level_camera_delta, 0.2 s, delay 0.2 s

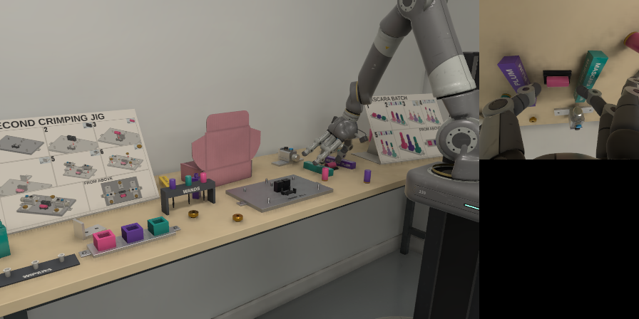R 361 386 1423, -27 94 23, -81 -9 -58, 67, tips 0 -47 176, 30 122 160, 0 44 178, -30 124 157. Base. Camera 1283, 0 27 96, 100 0 0

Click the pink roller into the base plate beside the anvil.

R499517498500500500486t500507500i500504497m500492500r500500500 B500500500
